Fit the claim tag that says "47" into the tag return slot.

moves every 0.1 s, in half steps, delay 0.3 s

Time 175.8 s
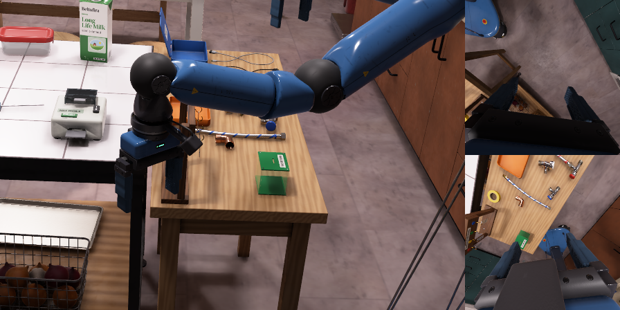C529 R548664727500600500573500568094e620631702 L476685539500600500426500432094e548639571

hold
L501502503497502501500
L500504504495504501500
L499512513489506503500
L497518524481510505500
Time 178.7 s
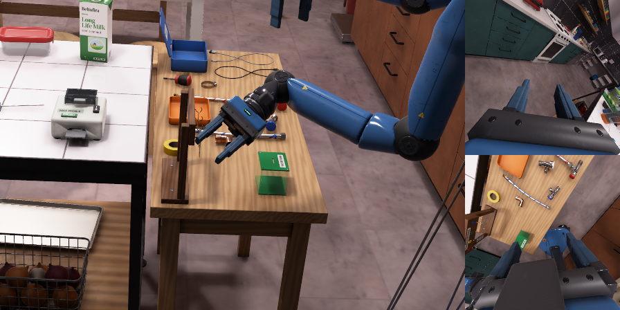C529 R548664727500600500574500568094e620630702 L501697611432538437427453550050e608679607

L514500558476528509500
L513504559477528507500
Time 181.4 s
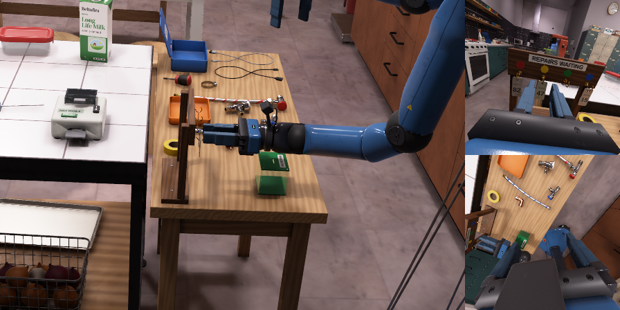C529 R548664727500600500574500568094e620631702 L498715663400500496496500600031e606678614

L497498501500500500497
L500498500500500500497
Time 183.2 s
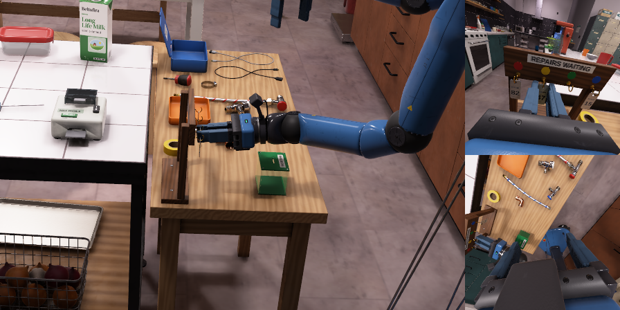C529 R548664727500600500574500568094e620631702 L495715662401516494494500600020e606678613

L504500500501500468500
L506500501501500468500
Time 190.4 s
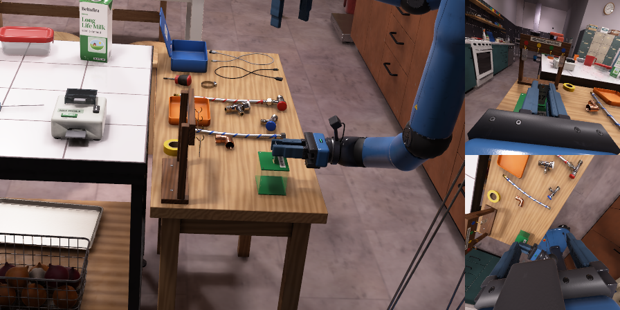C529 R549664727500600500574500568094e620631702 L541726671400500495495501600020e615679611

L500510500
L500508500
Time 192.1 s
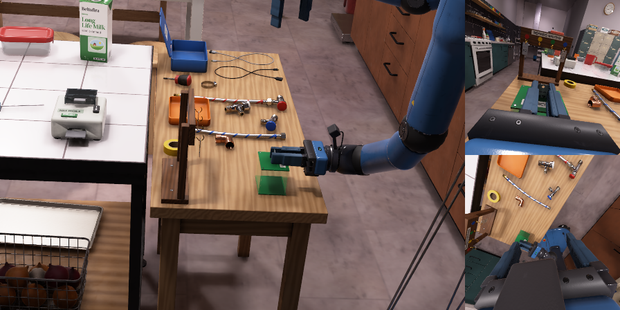C529 R549664727500600500573500568094e620631702 L541731671400499495495500600025e614679616

L505484499
L516470500
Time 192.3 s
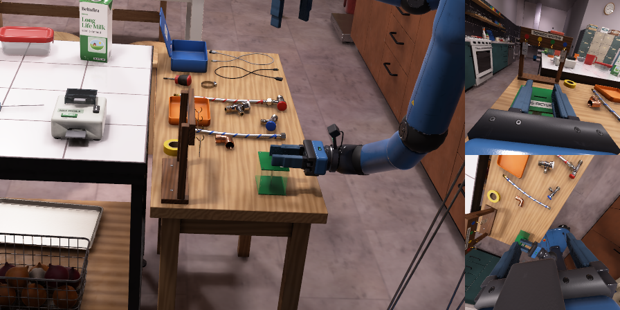C529 R549664727500600500574500568094e620631702 L541731671400499495495500600040e614679616

L532460501
L546458502
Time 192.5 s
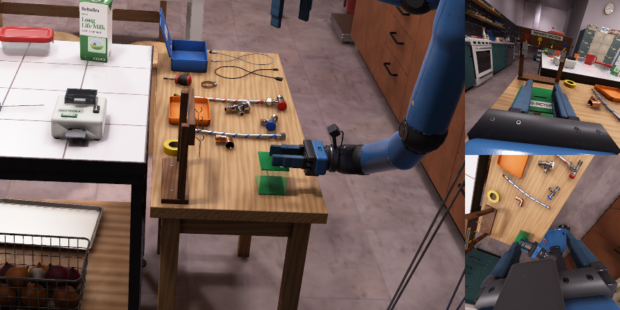C529 R549664727500600500574500568094e620631702 L541730671400499495495500600040e614679615

L555462503
L552472503
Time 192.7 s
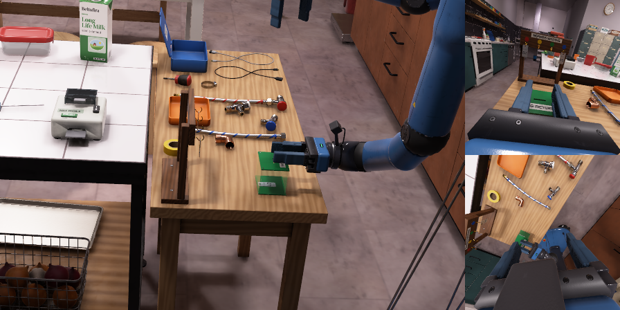C529 R548664727500600500573500568094e620631702 L543727671400500495495500600040e615679612

L537482501
L519490500
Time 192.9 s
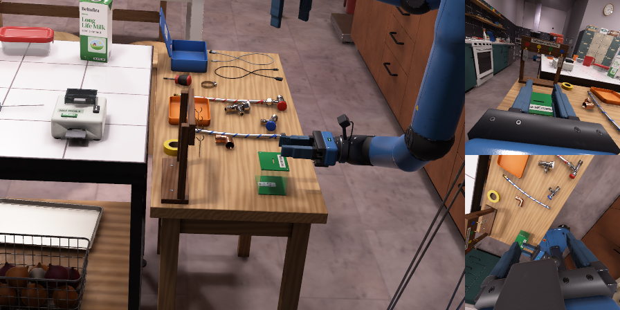C529 R548664727500600500573500568094e620631702 L548723672400500495495500600040e616679608

L506496501500500500500
hold
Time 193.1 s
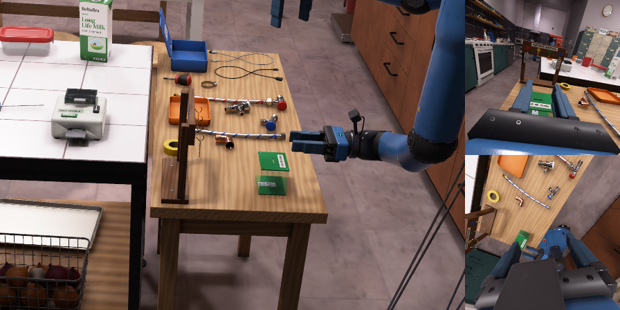C529 R549664727500600500574500568094e620631702 L554720672400500495495500600040e617680606

hold
hold
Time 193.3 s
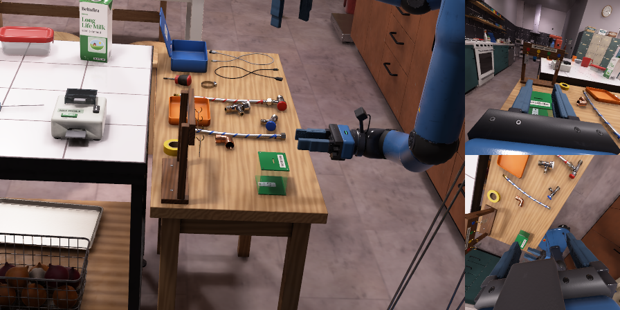C529 R549664727500600500574500568094e620631702 L556718672400500495495500600040e617680605

hold
hold
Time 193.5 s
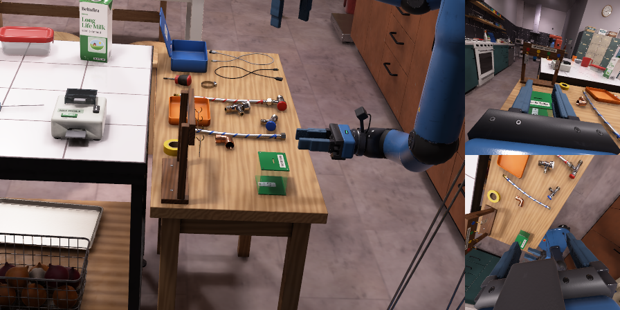C529 R548664727500600500574500568094e620631702 L556718672400500495495500600040e617680605

hold
hold
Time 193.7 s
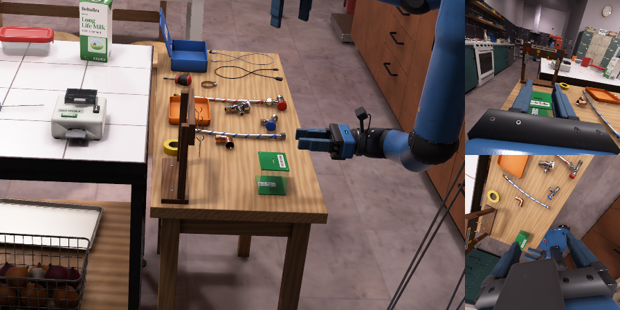C529 R548664727500600500573500568094e620631702 L556718672400500495495500600040e617680605

hold
hold
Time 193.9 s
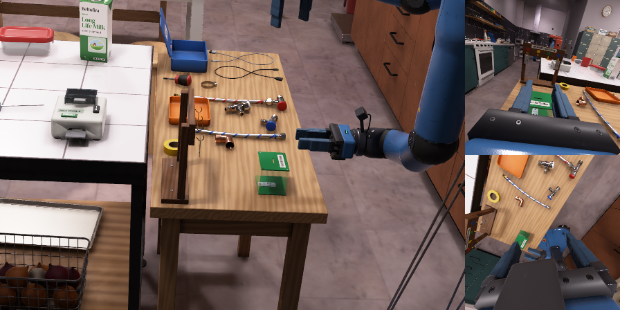C529 R549664727500600500573500568094e620631702 L556718672400500495495500600040e617680605

hold
hold
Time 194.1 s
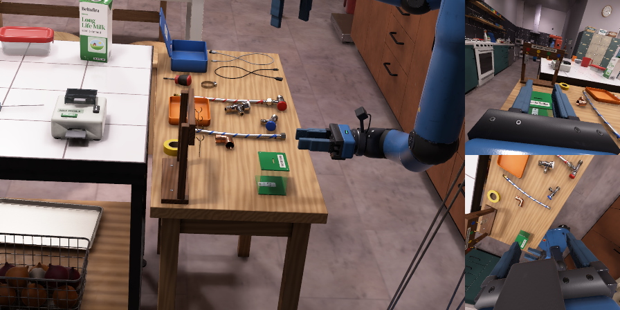C529 R549664727500600500574500568094e620631702 L556718672400500495495500600040e617680605

done
